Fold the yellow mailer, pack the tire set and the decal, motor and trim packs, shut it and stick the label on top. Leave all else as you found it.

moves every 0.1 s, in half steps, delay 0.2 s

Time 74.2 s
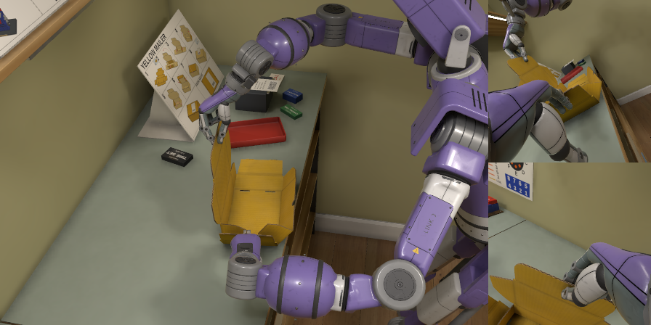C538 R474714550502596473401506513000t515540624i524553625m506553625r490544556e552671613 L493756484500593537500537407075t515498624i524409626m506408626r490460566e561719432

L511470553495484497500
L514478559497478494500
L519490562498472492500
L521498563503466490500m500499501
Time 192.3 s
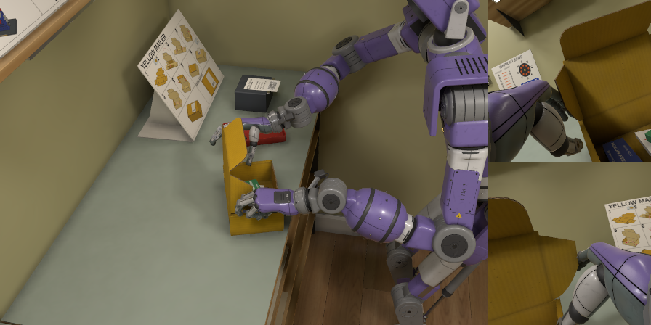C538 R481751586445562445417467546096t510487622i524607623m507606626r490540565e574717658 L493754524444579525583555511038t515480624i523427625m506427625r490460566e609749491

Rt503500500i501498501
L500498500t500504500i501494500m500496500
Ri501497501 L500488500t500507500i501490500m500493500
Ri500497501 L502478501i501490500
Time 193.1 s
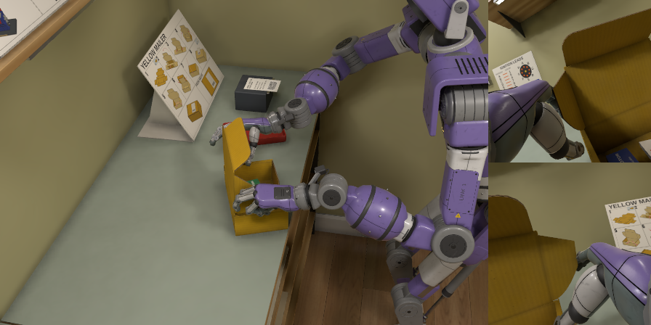C538 R481751586444562445418467546096t515488623i524606624m507606626r490540565e574717658 L493750524444579526583555513053t515486624i524417626m506420625r490460566e608749492

L507510508519478499500i499502499e516508544
Ri500501500 L503518502i499502500e508502507
L500520500i499502500e504498489
L500522500i500502500e504498486
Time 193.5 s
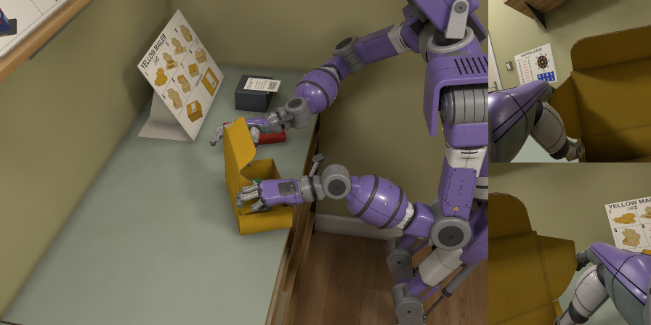C538 R481752586444562445418467546096t515488623i524604625m507606626r490540565e575717658 L495749527440575527579551536054t515487624i524417625m506420625r490460566e611752504

Ri499500500 L500520500i500502500e504498486
L500522500e504498489
L497520501i500502501e500500496
hold
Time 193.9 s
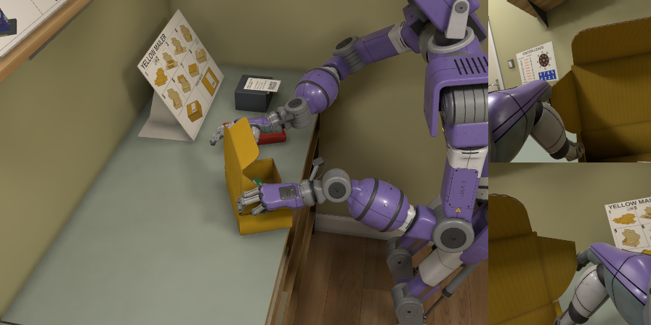C538 R481751586444562445418466546096t515488623i524606624m507606626r490540565e575717658 L495751526439574528578551536052t515486624i524419625m506420625r490460566e612751502

Lt498503500
hold
Ri501499500 Lt497506501i500499500
Lt496507501
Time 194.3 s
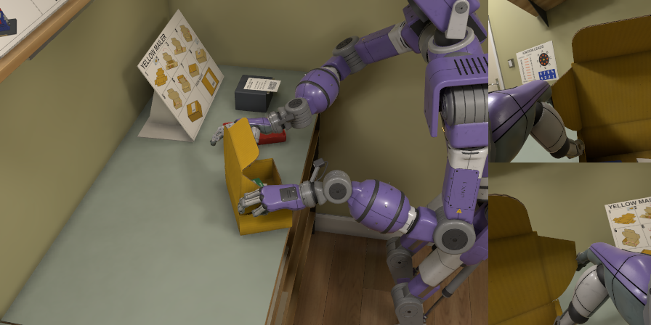C538 R481751586444562445418467546096t515488623i523606624m507606626r490540565e574717658 L495752526439574528578550536048t517483624i524421626m506420625r490460566e612751500

Lt496508501
Ri500501500
Lt496509500i500500499
Lt495510500
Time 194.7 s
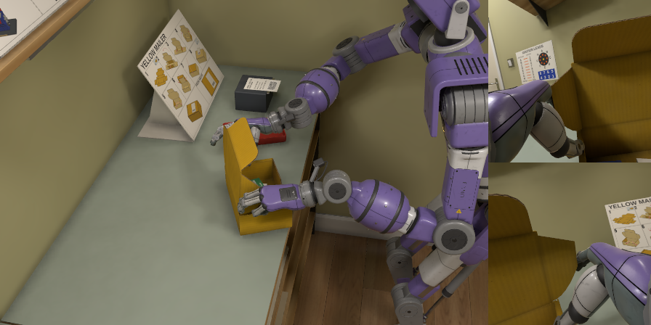C538 R481751586444562445418466546096t515488623i524606624m507606626r490540565e574717658 L495752526440575528579550536048t516483624i524420626m506420625r490460566e612751500

hold
Lt495511500
Lt495512500
Ri500499500
Lt494513500
Ri500499500 L497516501
Lt494514500i500500501
hold
Ri500501500 Lt494514500
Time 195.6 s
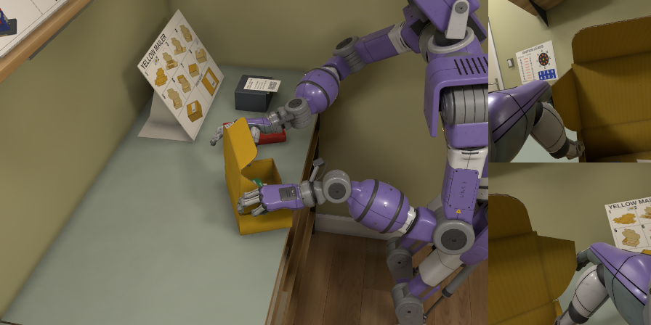C538 R481751586444562445418466546096t515488623i524605624m507606626r490540565e574717658 L495752526439574528579550536049t516484624i524420625m506420625r490460566e612751500

Lt494515500
Lt493515500
hold
Lt493516499
Ri500499500 Lt493517499
hold
Li500500499
Lt493518498
hold
Lt492518498
Lt497505500i500503500m500503499
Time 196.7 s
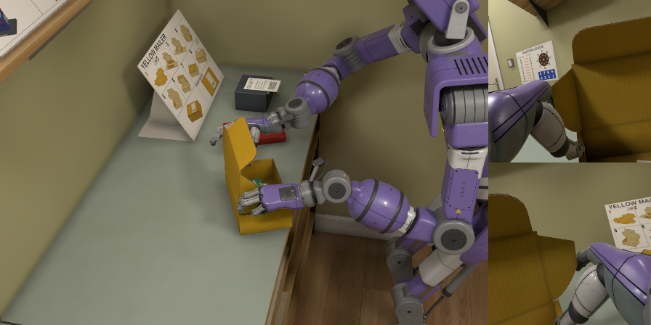C538 R481751586444562445418466546096t515488623i524606624m507606626r490540565e574717658 L495752526439574528578550536050t516485624i524420625m506420625r490460566e612751500

Lt500490499i499508499m500508498r500500497
Lt501478497i499513499m500512497
Lt500480497r500500497
Lt500490498i500508499m500508499r500500497
Lt499518503i501490501m500490503r500500503
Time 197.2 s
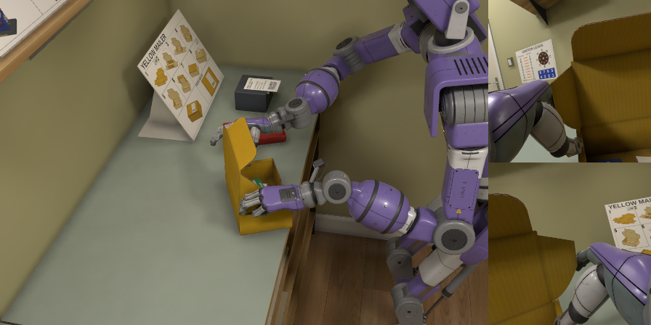C538 R481751586444562445418466546096t515488623i524606624m507606626r490540565e575717658 L495753526440575528579550536039t516479623i523425624m506425624r490460564e612751500

Lt499522503i501485501m500487503
Lt499518502i501484501
Lt499513501i501490500
Lt498513501
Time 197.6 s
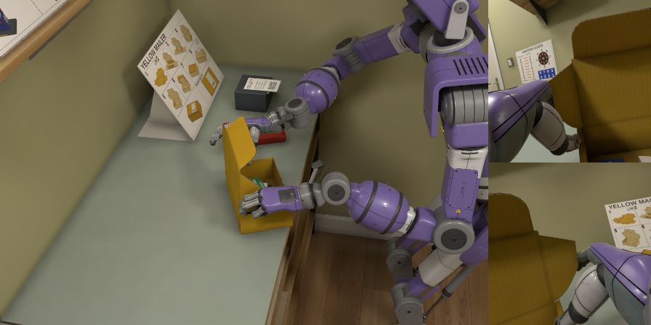C538 R481751586444562445418466546096t515488623i524606624m507606626r490540565e574717658 L495754526439575528578550536037t516476623i524423625m506424625r490460565e612751501

Lt498515501i500499500
Lt498516501i500501500
Lt498517500i500503500
Ri500498500 Lt497518500i499503500
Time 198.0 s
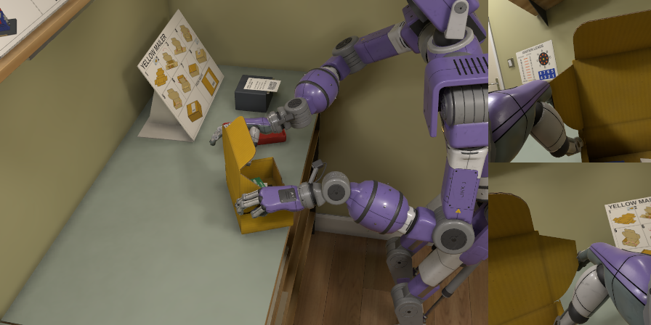C538 R481751586444562445418467546096t515488623i524606624m507606626r490540565e574717658 L494753526439574528578550536047t516479624i524413625m506420625r490460566e612751501

Ri500497501 Lt497518500i499504500
Ri500495502 Lt497519500i499503500
Ri500495502 Lt497520500i500503500
Ri500494502 Lt496520500
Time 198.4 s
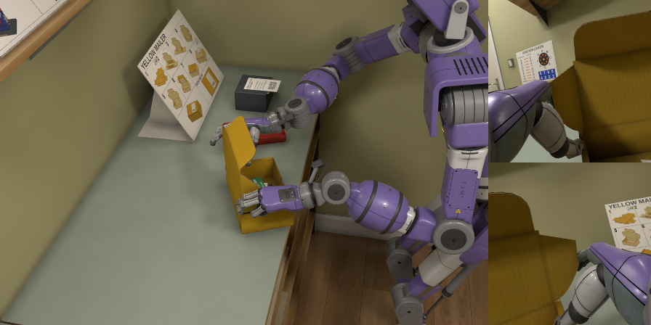C538 R481752586444562445418467546096t515488623i523605624m507606626r490540565e575717658 L494753526439574528578551536048t516481623i524417625m506420625r490460566e612751501

Ri500494501 Lt496520500i500502500
Ri501494501 Lt496520500
Ri501495501 Lt496521500i500501501
Ri501494502
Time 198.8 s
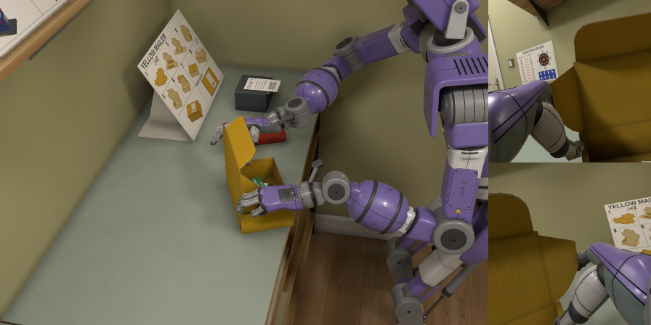C538 R480751586444562445418467546096t515488623i523601625m507606626r490540565e575717658 L494753526439574528578551536049t516484624i523420625m506420625r490460566e612751501

Ri500494502 Lt496522499
Ri500494502
Ri500496501 Lt497523498
Ri501497500 Li501500499
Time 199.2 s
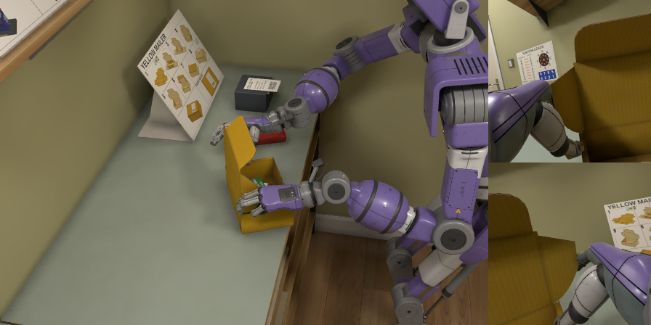C538 R480751587444562445418467546096t515488623i523597626m507606626r490540565e575717658 L494752526439574528578551536049t515484625i523421626m506420625r490460566e612751500

Ri501498500
hold
Ri500499500 Li500499500
Lt497521498
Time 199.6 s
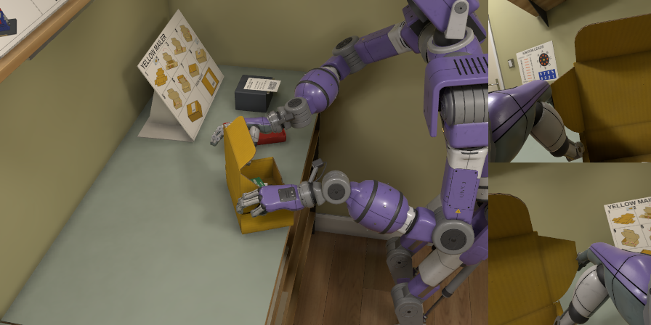C538 R480751587444562445418467546096t515488623i523597626m507606626r490540565e575717658 L494752526439574528578551536050t515485624i524421625m506420625r490460566e612751500

hold
Ri501498501
Ri501497501 Lt497519498i499499500
Lt497518498
Lt497516498
Ri500496501 Lt498514498
Lt498512499
Ri500496501 Lt498511499
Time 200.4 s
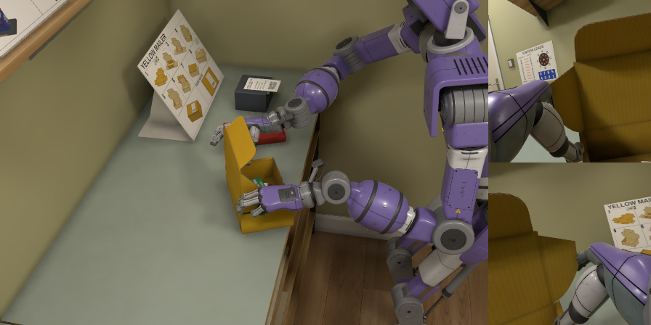C538 R480751587444562445418467546096t515488623i523598626m507606626r490540565e575717658 L494752526439574528578551536052t515486623i523419625m506420625r490460566e612751500

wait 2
Li501500500
hold
Ri501497501
hold
Ri501496501
Ri501497500
Li500501500
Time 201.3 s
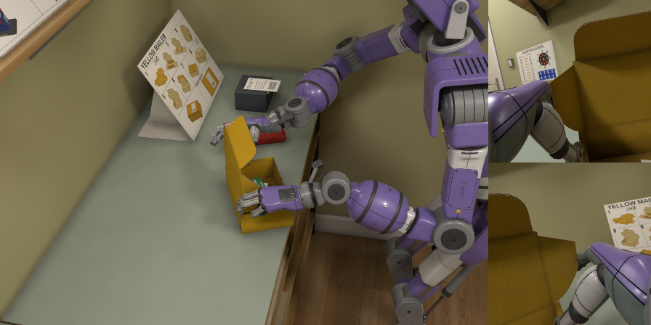C538 R480751587444562445418467546096t515488623i523597627m507606626r490540565e575717658 L494753526439574528578550536052t515486621i524419625m506420625r490460566e612751501

Ri500498501
hold
R501494498500496500500i500497501 Li499500500
R502484504503492499500i501496500
R501484510503486499500i501498500
R499494518503480502500i501501499
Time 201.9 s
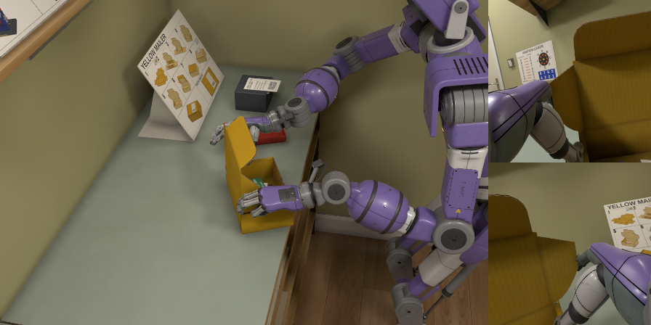C538 R480751587444562445418467546096t515488623i523598627m507606626r490540565e575717659 L494753526439574528578550536051t515486621i524420625m506420625r490460566e612751501

R499510518502484501500i501502500
R498518511i500507499
R498522503i500508498 Lt497511500
R499524502i500506498 Li501500500
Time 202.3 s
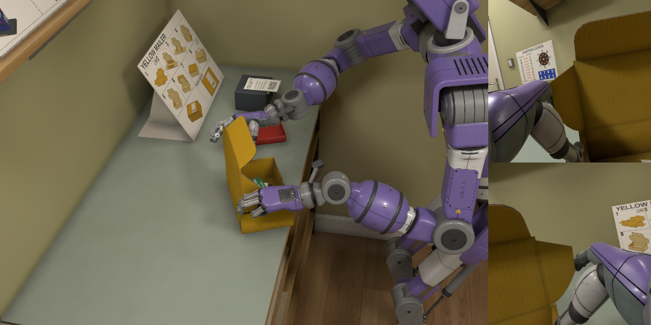C538 R481750589451563440413466535096t515488623i524597626m507606626r490540565e576713663 L495753526439574528578550536051t516486621i523420625m506420625r490460566e612751501

R502524501503500499500i500503499e500504496
Rt494500500
Rt491499500
Rt490500500 Lt497510500
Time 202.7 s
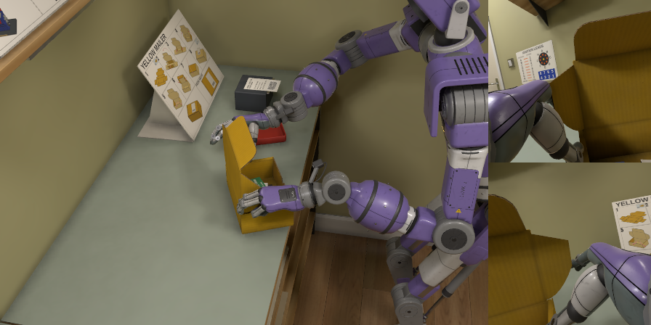C538 R481753590452563439412467535096t522488623i524602626m507606626r490540565e577714663 L495753526439574528578550536052t515486621i524420625m506420625r490460566e612751501

Rt488500499 Lt497511500i500495500m500496500
R499510502t487500499 L500500500t497519500i500489500m500491500
R499514502502498501500t486500499 L500486500i499488500
Rt486500499 L507482500506496501500i499491499e505500499
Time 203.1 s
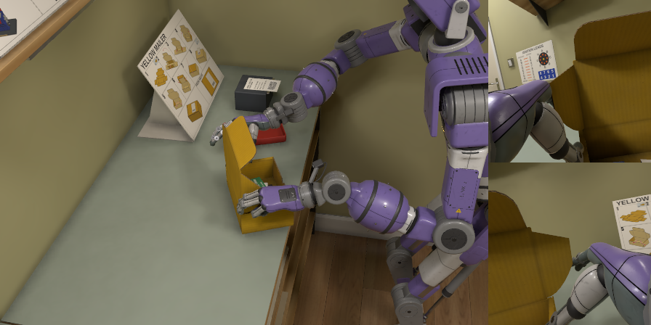C538 R481753590452563439412467535096t522488623i524606624m507606626r490540565e576714662 L495753526439574528578550536053t516487621i524419625m506419625r490460566e612751501

R500514504503498502500t484500498 L518486501516490505500e522502506
Rt483500498 L525490501524486507500t501500502i500499500m500502500e536502514
Rt482500498 L528492500525484508500t502483503i500508501m500506499r500500498e542502520
Rt484499498 L521496500519488507500t503472502i500514501m500510499r500500497e532500516
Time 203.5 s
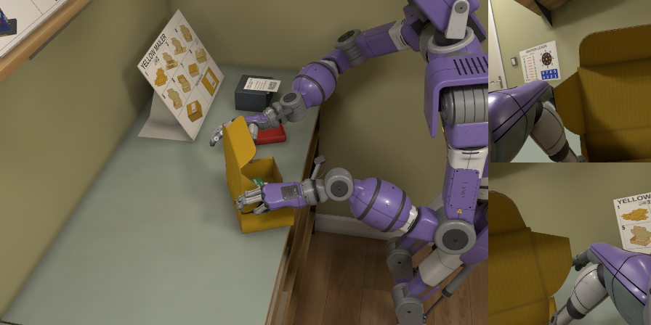C538 R481753590453563438412468534096t521488623i524606624m507606626r490540565e576714663 L497750526438572530577549542080t513504621i523406625m506411625r490460566e614751501

Rt483499497 Lt502470499i499515500m500511498r500500497
Rt482499497 L502506501t500507500i501497500m500494501r500500502
Rt481498497 L499512502500500500500i501491499m500490501e503498495
Rt484498498 L500518500i501490499e503498488
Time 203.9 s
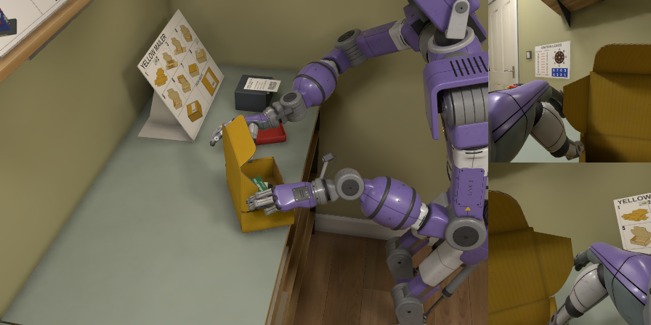C538 R481753590453563438412468534096t520489624i524606624m507606626r490540565e576714663 L501748526432566534571545554051t515484624i523416626m506419624r490460564e620751503

Rt485498497 L498518499i500497500e501498487
Rt482498497 L498520499e503498488
Rt481498497 L499522502i500502500e502498489
Rt483497497 L499522502t499503500i500502500e503498495
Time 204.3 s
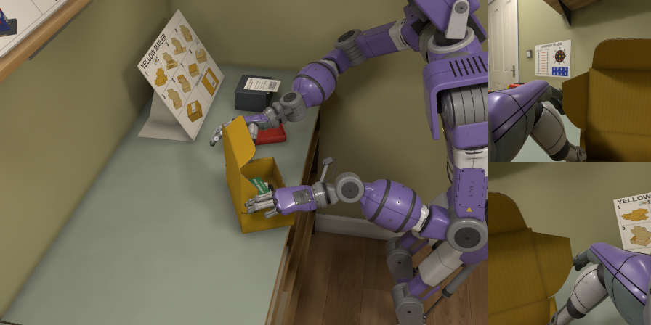C538 R481753590453563438412468534096t521488623i524606624m507606626r490540565e576714663 L501751526432565534571546554069t515494624i524409625m506411625r490460566e620751501

Lt497505500
Rt483496496 L494516503t495508500
Lt494509500
Rt483496496 Lt494505500i500501500m500501500
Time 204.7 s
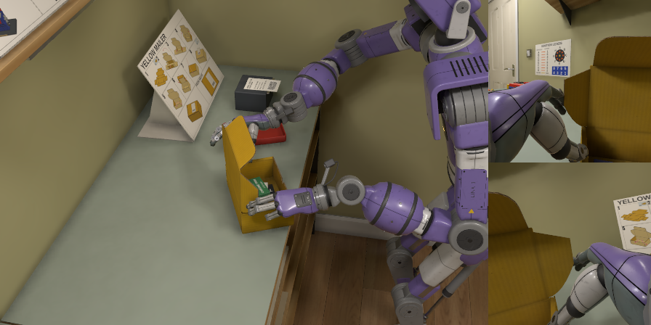C538 R481753590453563438412467534096t520489624i524606624m507606626r490540565e576714662 L502752526432565535571545554065t519491624i524411625m506411625r490460566e621750499

R499516506503500502500t485495497 L494514506494498499500t495496500i500507500m500506500
R497516505503502502500 L497512510489500498500t496490500i500512500m500512500
Rt486495497 L497510510485500498500t496491500i500499500m500512500
Rt484496497 L499506509483500497500t497498500m500506500
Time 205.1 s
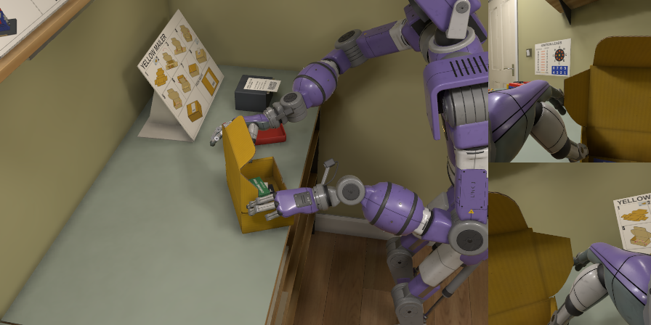C538 R481753590453563438412467535096t520488623i524606624m507606626r490540565e576714662 L502753526433566534572545553061t519489625i524413625m506413625r490460566e621750498

Rt483497497 L500502512481502496500t498499500m500505500
L499502513480506495500t499496499i500508500m500502499r500500499
Rt483497497 L497502512479508497500t501484496i499517499m500509498r500500497
Rt483497497 L497502512476512498500t503472491i499522498m500513496
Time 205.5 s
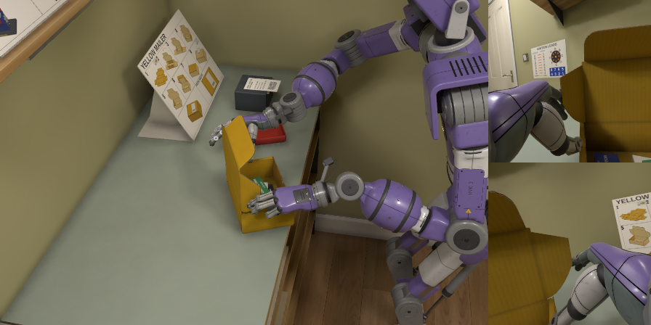C538 R481753590452563439412468535096t520486623i524606624m507606626r490540565e576714662 L502753527435571527573549548044t516477624i523412625m506424625r490460566e620751499

Rt483498497 L496502514475516499500t502474490i499517497m500512496r500500497
L495500513474520501500t498518504i501502500m500494502r500500502
L497502510481516501500i502497501r500500503
L497502505t498525507i502495502
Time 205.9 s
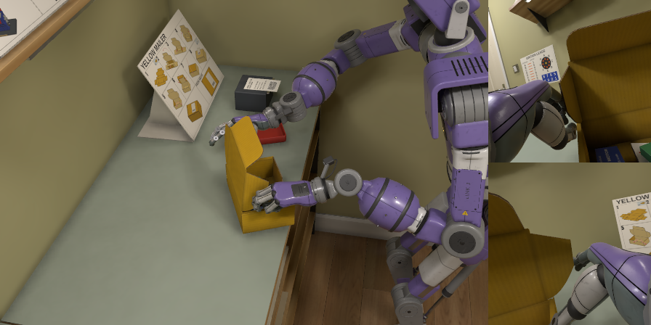C538 R481753590453563438412468535096t519486623i524606624m507606626r490540565e576714662 L502754529438575520577555533004t518452616i522430624m506437621r490460563e616750495

Lm500497501
L498504503500502500500t499509501i502498501
Rt485498498 Lt499510502
Lt499511501
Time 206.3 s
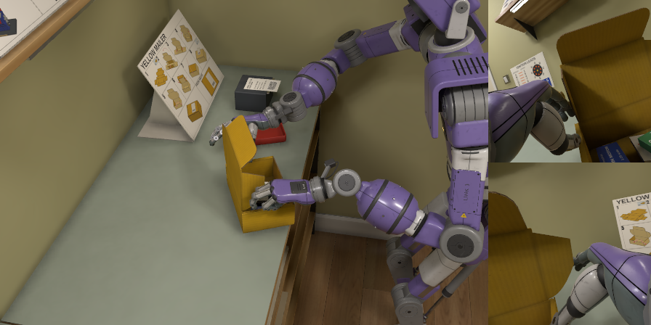C538 R481753590453563438412468535096t518487623i524606624m507606626r490540565e576714662 L502753530438577518578558523031t515473623i523427625m506427625r490460566e614748491

R497502501500500500500t485499498 L497502501500500500500t499512501
Lt499513501
L499502502t499514502i501499500
R501508503 Lt498513502
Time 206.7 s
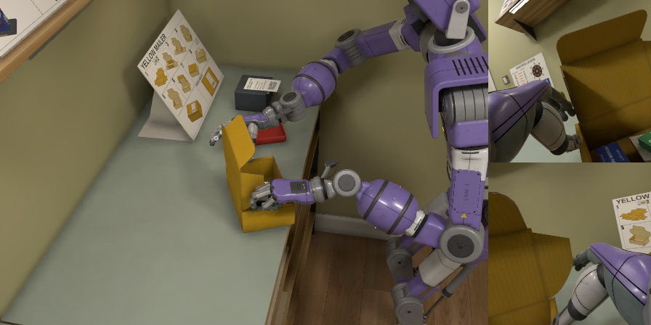C538 R481752590453563438412469535096t516487623i524606624m507606626r490540565e576713663 L502753530438576518578558522033t516474623i524426626m506427625r490460566e614748490

Lt498513502
Rt491500499 Lt497514501
Rt496503501i500497501m500498500 Li500499500
R506516506505494507500t500509502i500492501m500492500 L499510502t497515501
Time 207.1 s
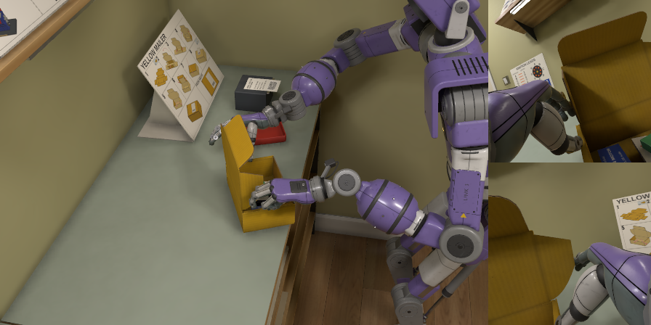C538 R480752590453563438412469535096t513486622i524606624m507606626r490540565e576713663 L501753530438576518578559522035t516477624i524427626m506427625r490460566e614748490

R509520508507488511500t501513502i500489501m500489500 L499514502
R509520505506486513500t499514502i500488500m500489500 Lt497516500
R504514500503490511500t494511501i500502500m500489500 Lt496516500
R504510498501490510500m500496500 Lt496517500
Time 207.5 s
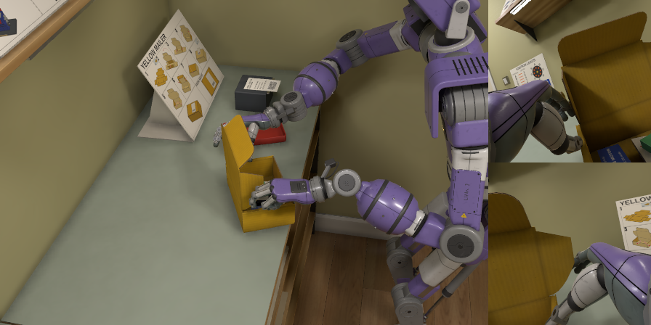C538 R482753590454562437411465530087t523494624i524596625m507597626r490540565e578714663 L501753530438576518578559522035t517476624i524427626m506427625r490460566e614748490

R505510496503488511500t490506499m500495500 Lt495518501i501499500
R505510496504492509500t489506498
R506510497506498510500t489501500i501495501 Lt495519501
R507508495508504510500t490515502i501487503m500492499r500501498
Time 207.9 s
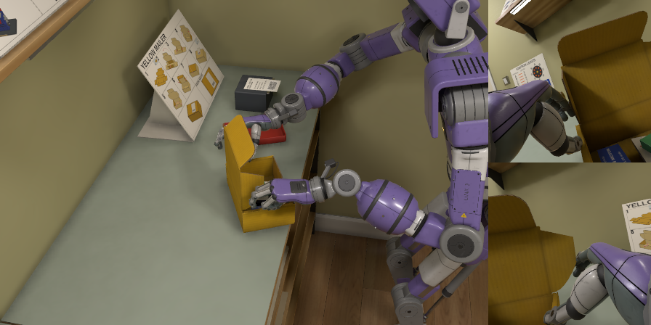C538 R483754590455559433412459523078t527502625i522602625m506589626r490540565e581718663 L501753530437576518578559522035t516477624i524427625m506427625r490460566e614748490

R509508496508506510500t491529499i501480503m499485497r500500497 Lt495520501
R508510493508506510500t491533497i501480502m499485497r500500497
R508510493509504508500t493528494i501481500m500486497r500500497 Lt495521501
R510502492509506508500t495483500i502495498m501509502r500500503e499502497
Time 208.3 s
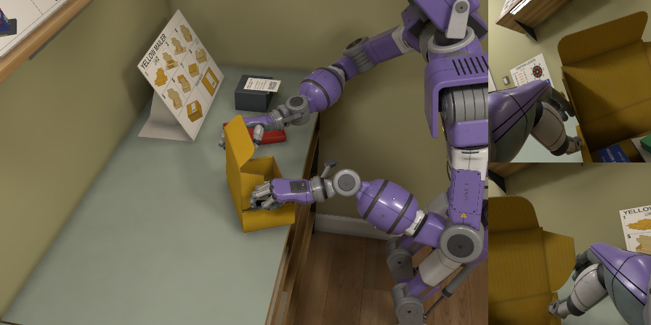C538 R485754590449559437415454525046t522522625i522590627m506576624r490540563e583720663 L501753530438576518578559522035t516477624i524427625m506427625r490460566e614748490

R510502492510506506500t496471502i502505498m501516503e498500499 Lt494522500
R506502494i502508498 Li501497500
Rt498482500i501506498 Lt494522499
Rt498480500i501503499 Lt494522499
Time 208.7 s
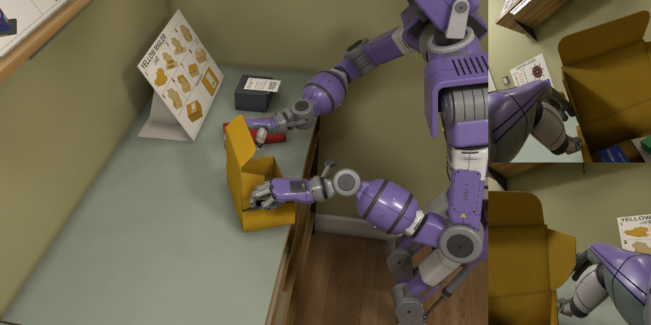C538 R486754590445560442418449526042t517524624i523582626m507580625r490540565e584722662 L501752530438576518578559522036t516478625i524427625m506427625r490460566e614748490

R498500499500500500500t498478500 L498500499500500500500
Rt498476500
Rt497476499i500500501
Rt497478498i500499501
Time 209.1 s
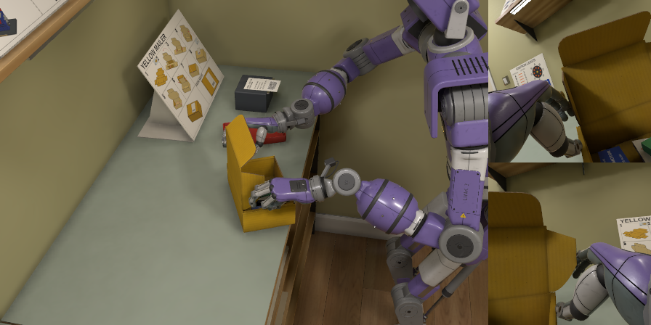C538 R485753590444560443418449526057t516515624i524589624m507586625r490540566e584721662 L501752530438576518578559522043t513484624i524426625m506427625r490460566e614748490

R506510494t497478498i500498501 Lt498513500
Rt497478498 Lt499512500
Rt497475497i500501501m500503500 Lt500511500
R504510493t497474497i500502501 Lt500510500
R501510494t496473496i500502500 Lt500508500
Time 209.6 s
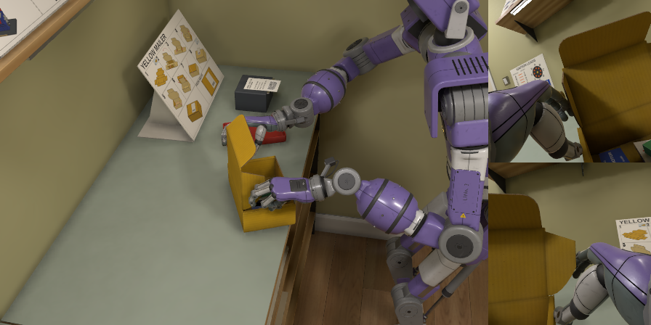C538 R485753591443560443419448527061t516511624i524588625m507586625r490540566e584721663 L501751530438576518578559522044t512485624i524426625m506427625r490460566e614748490

R504512493i500503500 Lt501507501i501499501
Rt498497500i499498500m499495500r500500499 L499508502t501506501
Rt499512499i499491500m499490498r500500497 Lt502505501i500500501
Rt501525497i499484500m499485497
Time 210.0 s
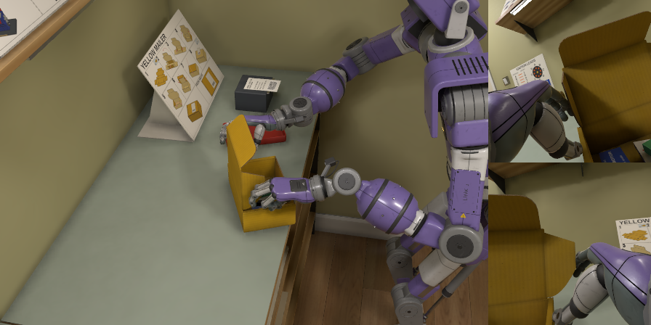C538 R484752591443560443419448527067t516508625i524591626m507589625r490540566e583721663 L501752530438576518578559522043t513484625i524426626m506427625r490460566e614748490

Rr500500497 Lt502505500
Rt499490500i501500500m501504502r500500502 Lt502504500i501500499
R499504497496494500500t498491502m501500503r500500504 Lt503503500i501500499
R498506496488480497500t499497501m501498502 Lt503502500
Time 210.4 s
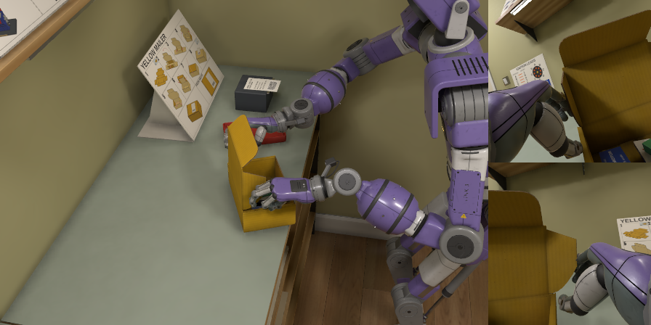C538 R485753590444560443418449526031t517531623i523578626m506574623r490540562e584721662 L502752530438576518578559522042t513484625i524426626m506427625r490460566e614748490

R500508496489480498500t500504500m500495500 Lt503502500
R505508496496492502500t500503500i500501500m500494500 Lt503501500i500501500
R510504494504504505500t500505499i500497500m500497499r500500499
R510502494508508507500t501518495i499489499m499491497r500500497 Lt503500500
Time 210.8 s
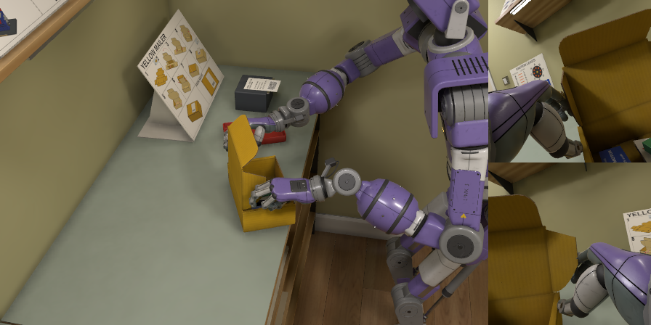C538 R485754590450557434416451521041t515523624i523584626m507574626r490540566e585723662 L501752530438576518578558522042t514483624i524426625m506427625r490460566e614748490

R508504493510508506500t503530489i499482498m499487495 Lt503499501
R510502492512508507500t503528488i499484498m499487495r500500497
R510502492515506506500t502518492i500486497m500489496r500500497 Lt504498501
R511504490515504506500t497473509i501497501m501510504r500500503
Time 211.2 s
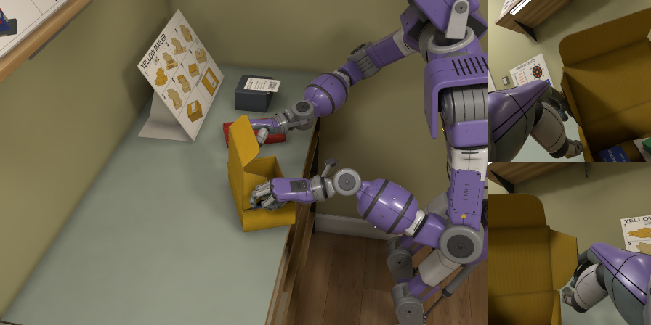C538 R487754589445558440419446523006t517547617i522574625m506561622r490540564e587724662 L501752530438576518578559522040t514482624i524427625m506427625r490460566e614748490

R511504490517500507500t497467512i502497502m501513506 Lt504499500
R510504487518494508500t497468509e492490502
R507502488521486508500t499489502e489484507
R509506484524478507500t499490501i501497499e490484508
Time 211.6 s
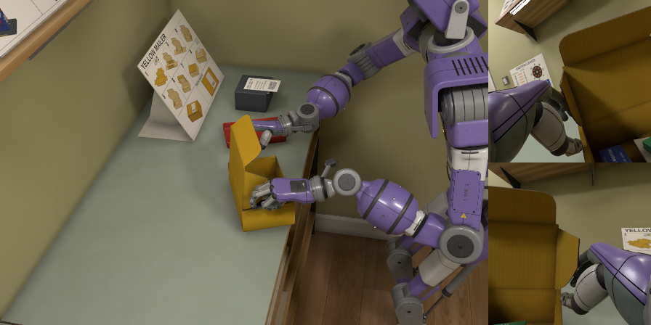C538 R489754588440561448423439518023t516531623i523571626m506568625r490540566e587725662 L501752530438576518578559522039t514481625i524427625m506427625r490460566e614748490

R509508484525472508500t499489502e489482510 Lt504498499
R507506483527466509500t499487502i501498499
R506508485522470506500t500485503 Lt504498500
R507510488512484500500t500483503
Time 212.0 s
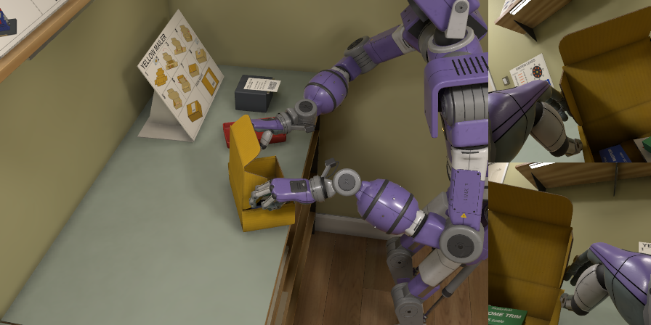C538 R490754587444566450426433495022t515532622i524570626m507569625r490540566e585721664 L501752530438576518578559522039t515480624i524427625m506427625r490460566e614748490

Rt501481503
Rt501479503 Li501500501
Rt502478503 Lt504499500
Rt502476503i501501500
